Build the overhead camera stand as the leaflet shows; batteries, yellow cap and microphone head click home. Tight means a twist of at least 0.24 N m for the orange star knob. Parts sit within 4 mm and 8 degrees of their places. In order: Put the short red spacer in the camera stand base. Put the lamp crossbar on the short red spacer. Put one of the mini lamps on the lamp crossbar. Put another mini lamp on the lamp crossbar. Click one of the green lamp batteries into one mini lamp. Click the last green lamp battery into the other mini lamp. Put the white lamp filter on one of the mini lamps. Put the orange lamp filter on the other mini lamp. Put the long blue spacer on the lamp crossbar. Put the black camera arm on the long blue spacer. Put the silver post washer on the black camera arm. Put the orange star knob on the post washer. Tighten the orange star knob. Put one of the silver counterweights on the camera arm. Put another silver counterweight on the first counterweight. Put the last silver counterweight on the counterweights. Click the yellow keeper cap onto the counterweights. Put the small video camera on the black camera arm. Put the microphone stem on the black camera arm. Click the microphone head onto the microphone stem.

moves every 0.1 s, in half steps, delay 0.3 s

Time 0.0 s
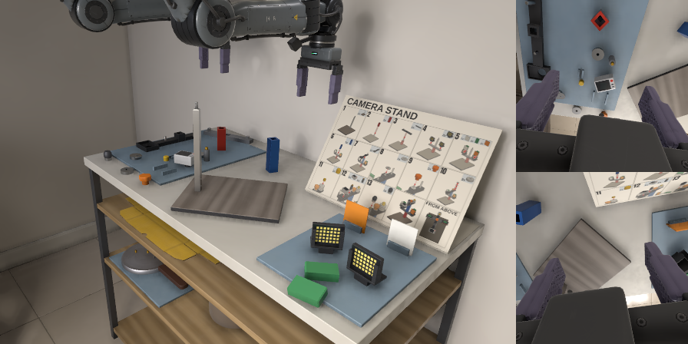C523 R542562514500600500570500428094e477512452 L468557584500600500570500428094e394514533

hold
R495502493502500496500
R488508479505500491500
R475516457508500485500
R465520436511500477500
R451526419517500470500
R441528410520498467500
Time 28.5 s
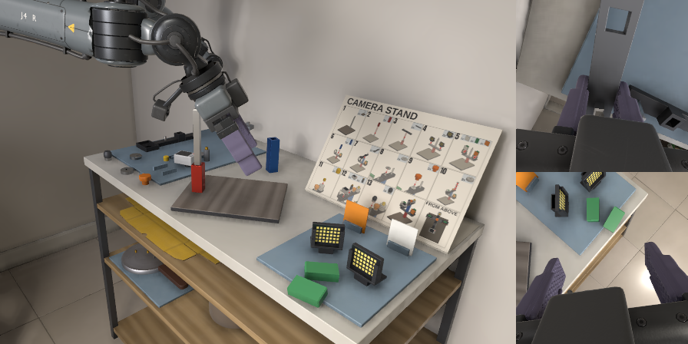C523 R502563407553585504508500400094e386506424 L461614634500600500453500412032e417504580

L481474424498522498500
L475468406500528500500
L474464392500532500500
L473460388498532500500
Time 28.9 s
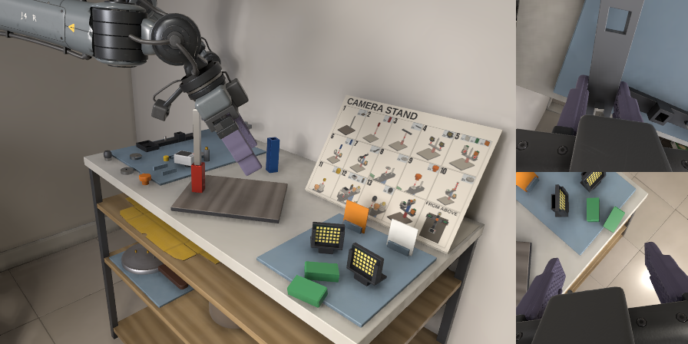C523 R502563407553585504508500400094e386506424 L460612629500600500449500414032e409507574

L473460388498532500500e430498431
L473460388498534500500e432492435
L473462386498534498500e433484445
L475460388498534498500
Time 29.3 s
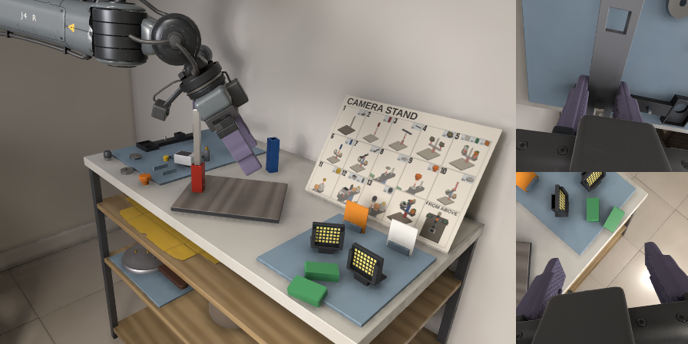C523 R502563407553585504508500400094e386506424 L453603605500600501429500430032e391509560

L477458388498534500500
L485454389498534500500
L494448390498534500500
L504442395498534500500
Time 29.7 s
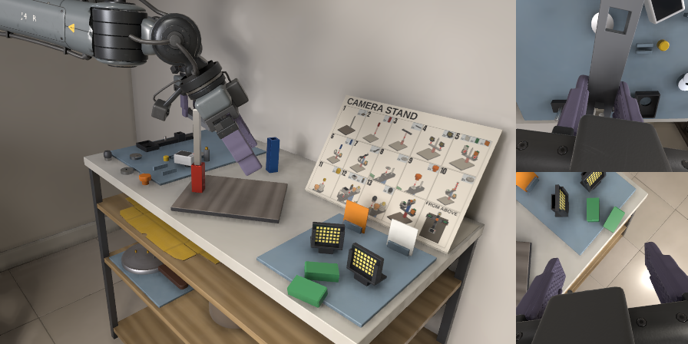C523 R502563407553585504508500400094e386506424 L448594580500600500413500450032e376506548

L517436399498534500500
L529432404498534500500
L536428409500534500500e525512421
L541428415500532500500e532510412
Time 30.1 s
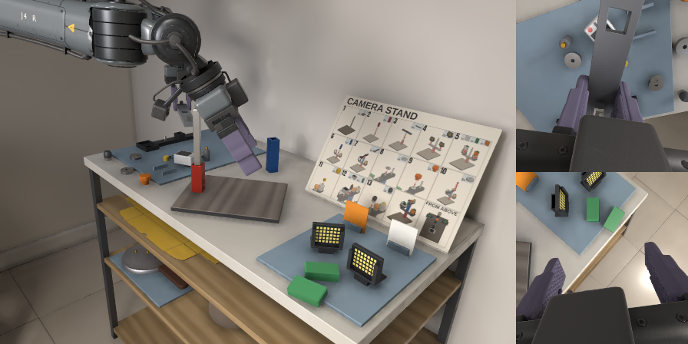C523 R502563407553585504508500400094e386506424 L446582556500600500403500474032e366500544

L540432423498530500500e531506422
L537442435498526500500e523506453
L526456449500520500500e515506488
L517484470500512498500e509508511
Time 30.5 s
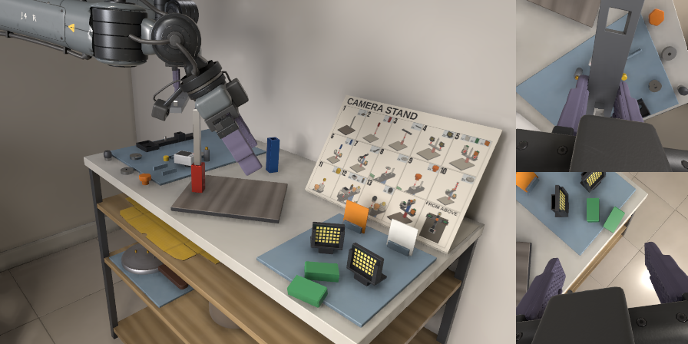C523 R502563407553585504508500400094e386506424 L453566536500600500400500500032e370502530

L508510485e506506517
L502514496e503504510
L500504498498500500500
hold
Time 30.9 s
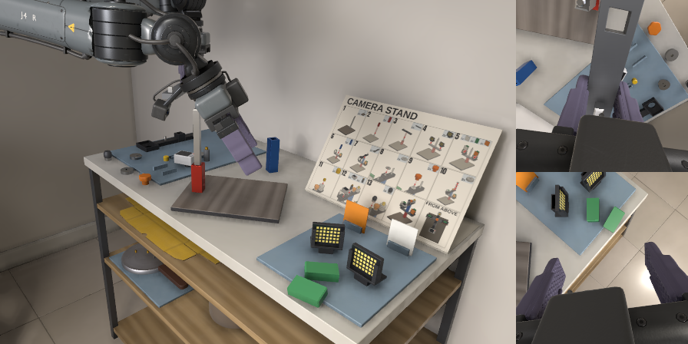C523 R502563407553585504508500400094e386506424 L459557525501600500401500515032e374503526

hold
L514504498
L527510493
L537514490
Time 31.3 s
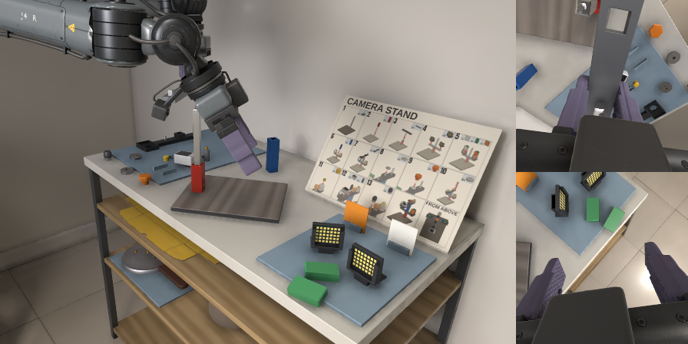C523 R502563407553585504508500400094e386506424 L459559524501600499401501516032e374504527

L537516490
L523524493
L508530497
L500528500
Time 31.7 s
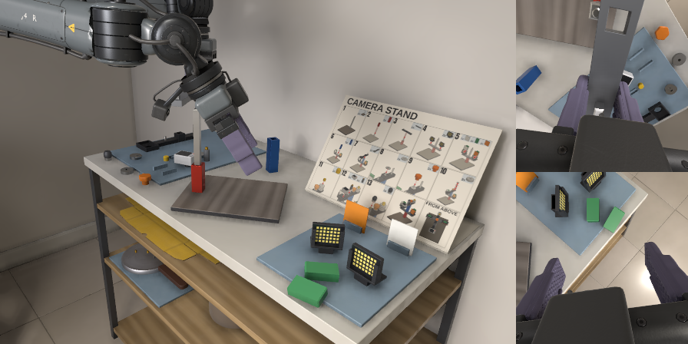C523 R502563407553585504508500400094e386506424 L463561524500600499401500516032e379507528

L500522500
L502516498
L500512500
hold
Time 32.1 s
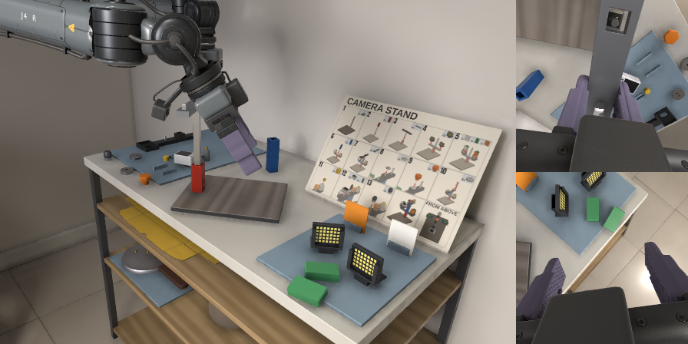C523 R502563408553585504508500400094e386506424 L467567523500600500401500516032e383509535

hold
hold
L500516498
L500536498
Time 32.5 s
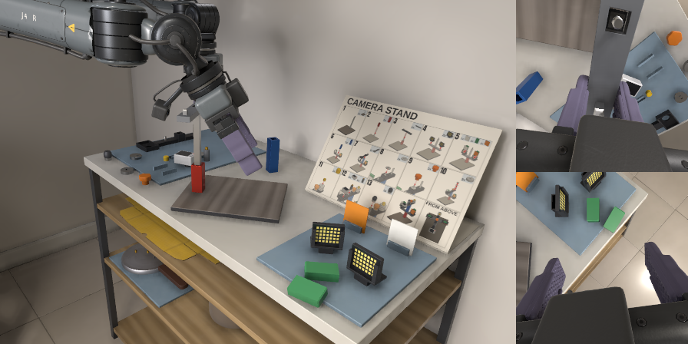C523 R502563408553585504508500400094e386506424 L467570523501600499401501515032e383509538

L500552496
L500562496
L500568496
L500568496
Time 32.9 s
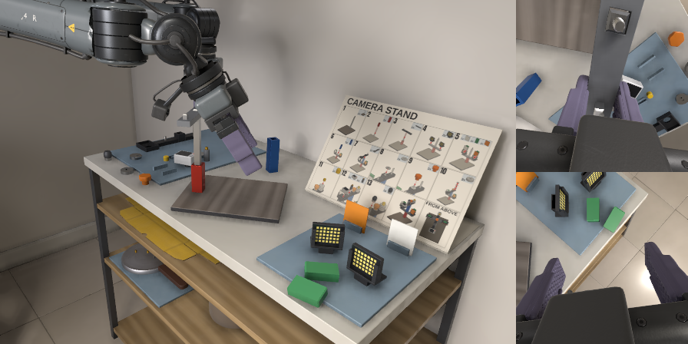C523 R502563408553585504508500400094e386506424 L467574523500600500401501516032e385510544

L500568496
L498566496
L498558496
L500548498
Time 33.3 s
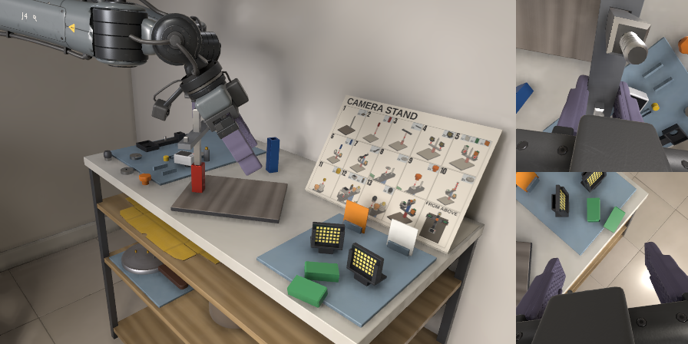C523 R502563408553585504508500400094e386506424 L467588523500600500401500516032e393510560

L500534498
L500522498
L500516498
L500514498500500502513
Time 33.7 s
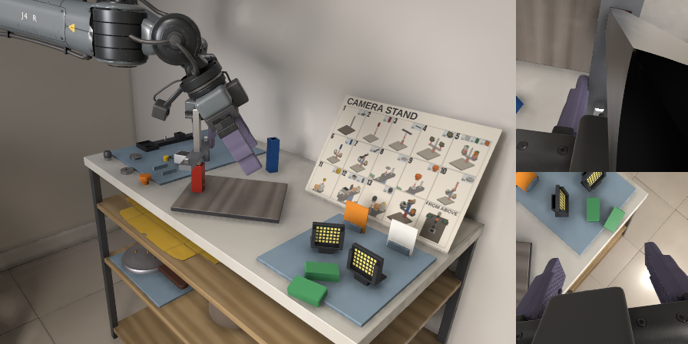C523 R502563408553585504508500400094e386506424 L467602523501600500401501515032e400509567

hold
hold
hold
hold
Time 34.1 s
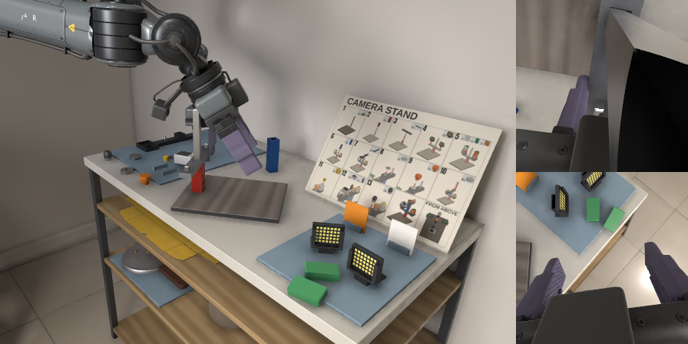C523 R502563408553585504508500400094e386506424 L467606523500600500401500515032e402510567

hold
L500498500
L500484500
L500468502
